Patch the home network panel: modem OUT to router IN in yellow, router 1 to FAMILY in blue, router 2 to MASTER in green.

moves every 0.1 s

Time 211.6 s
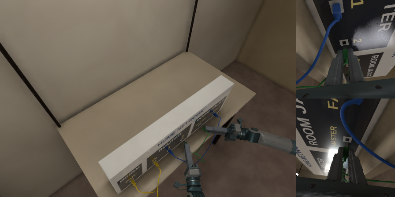C551 R584737383401500514500600500012e718711329 L554737359496500600500400500012e575700217

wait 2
R501500500
L501500500
L499500502
L498501503
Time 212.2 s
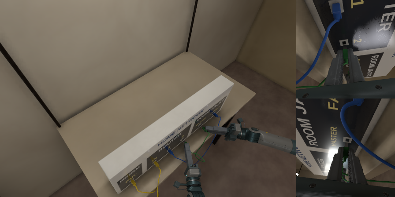C551 R584736383401500514500600500012e718711329 L553736359496500600500400500012e575700217

L496501505
L496501505
L496500506
L496500505
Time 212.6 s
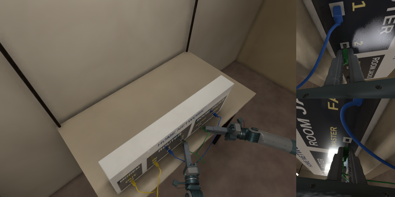C551 R584736383401500514500600500012e718711329 L552737361496500600500400500012e575699220

L496499505
L496500505
L495500506
L494500506
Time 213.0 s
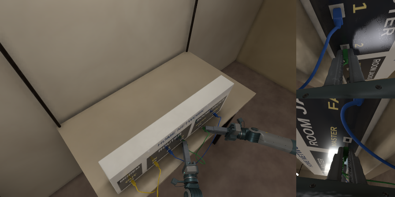C551 R584736383401500514500600500012e718711329 L551737363496500600500400500012e575698222

L493500507500500500500
L493500507
L492499508
L492499509
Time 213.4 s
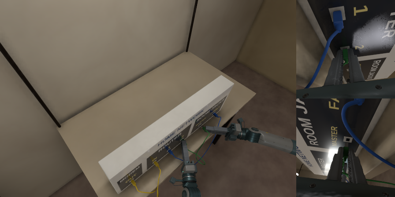C551 R584736383401500514500600500012e718710329 L550737364498500600500400500012e574696225

L491499510
L491499510
L490499511
L500500500500498500500
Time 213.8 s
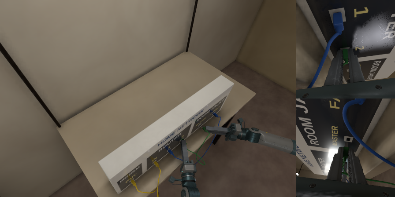C551 R584736383401499514500600500012e718710329 L550737364499500600500400500012e574695227

hold
L500500500500498500500
hold
hold
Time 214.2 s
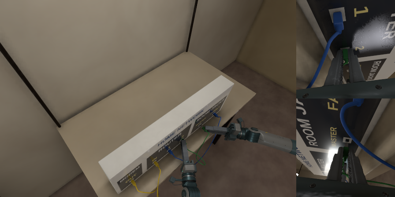C551 R584736384401500514500600500012e718710329 L550737364498500600500400500012e574696226

hold
L500499500500498500500
L501499499
L501499498
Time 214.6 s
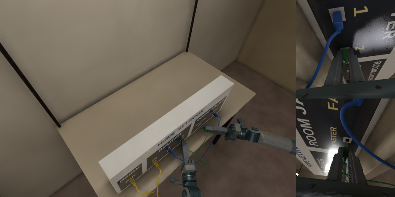C551 R584737383401500514500600500012e718711329 L550737364497500600500400500012e574696225

hold
hold
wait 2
R499500501
R498500503 L501500499
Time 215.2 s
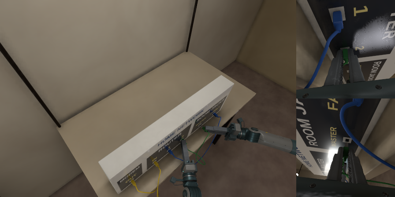C551 R584737384401500514500600500012e718711329 L550737364496500600500400500012e575697224

R496500504
R496500505 L500500499
R496500505
R496500505
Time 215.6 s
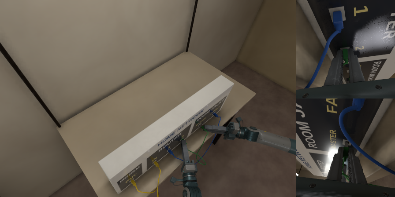C551 R583737385401500514500600500012e716710330 L550737364496500600500400500012e575697225

R495501505
R495500505
R495500506500501500500
R494500507
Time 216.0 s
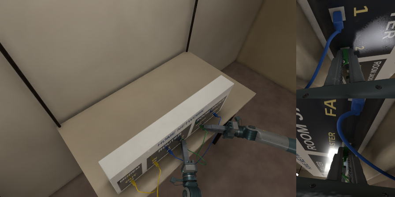C551 R581737387401500514500600500012e714709331 L550737364496500600500400500012e575697225

R494500507
R494500508
R493500510
R492500511
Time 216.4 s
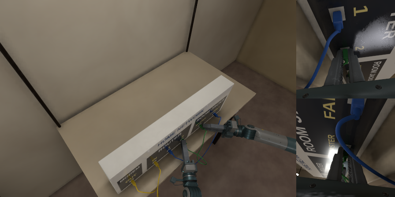C551 R580737388401499514499600500012e711708332 L550737364496500600500400500012e575697225

R492500510
R500500500 L500501500500500500500
R500500500500502499500
hold
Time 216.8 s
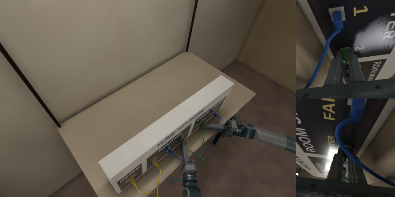C551 R580737388401500513500600500012e711707332 L550737364496500600500400500012e575697225

R500500500500501500500
hold
hold
R500500499500501500500
R501500498
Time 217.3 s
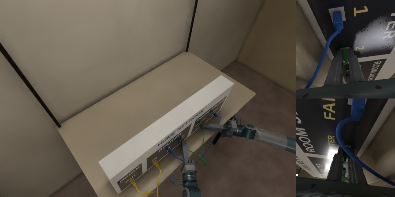C551 R580737388401500514500600500012e712708332 L550737364496500600500400500012e574697225

hold
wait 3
L501500499500500500500
hold
hold
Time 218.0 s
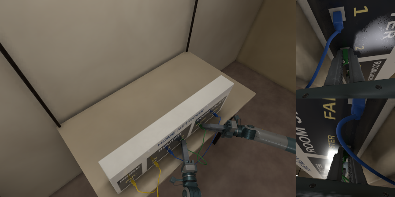C551 R580737388401500515500600500012e712708331 L550737364497500600500400500012e574697225

hold
R501500498500500500522 L501500499500500500522
hold
hold
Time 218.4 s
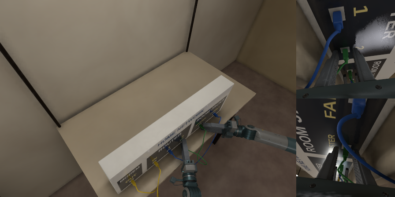C551 R580737387401500515500600500034e713708331 L550737364497500600500400500034e574697225

hold
R505500499 L500501496
R514500497 L501500487
R522500495 L502501479
R524500492 L504500476
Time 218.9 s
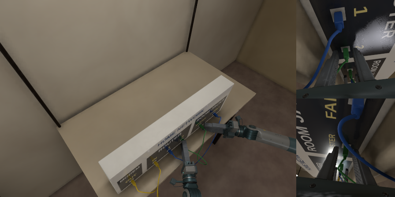C551 R583737387401500515500600500034e716709331 L550737361497500600500400500034e574697221

R525498489 L507499474
R529495484500499502500 L511495468502500500500
R537490479500498503500 L514489459503501499500
R546481473501496505500 L517480449506502499500
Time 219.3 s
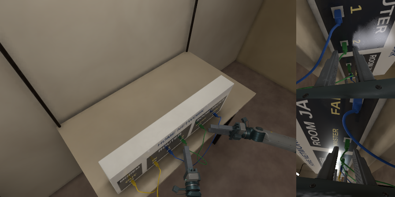C551 R592736383401500514499600500034e727711329 L553736352496500600500400500034e573700210

R550473470501495507500 L518471445508503498500
R549468471501493509500 L518467447510503498500
R542469475500493509500 L515468455510503498500
R532474482500494507500 L512474466509503498500e495495467
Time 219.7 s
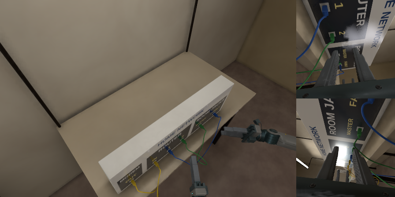C551 R607727375401492509492600500034e744712326 L558727336499492600497400492034e573702191

R521482488500496505500 L507481476e494494479
R512489493 L504489486504502499500
hold
L502499497
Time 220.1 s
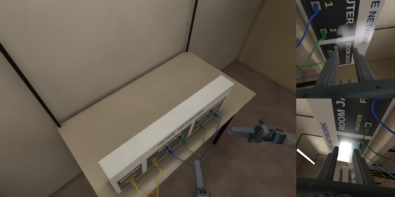C551 R612722372401488505488599500034e750712326 L559722330501486599496401486034e572700185

hold
hold
hold
hold
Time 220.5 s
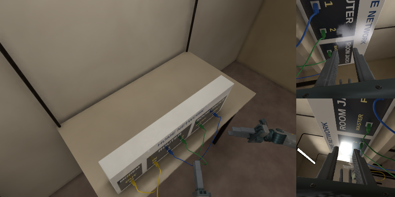C551 R612722372401488505488599500034e750712325 L560722330501486599496401486034e572700185

hold
hold
hold
hold
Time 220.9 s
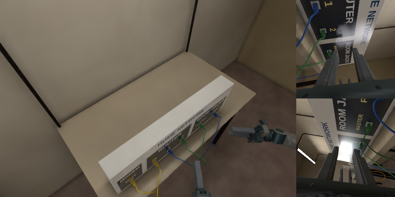C551 R612722372401488505488599500034e750712325 L560722330501486599496401486034e572700185

hold
hold
hold
hold
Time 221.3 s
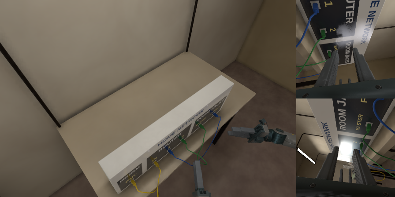C551 R612722372401488505488599500034e750712325 L560722330501486599496401486034e572700185

done
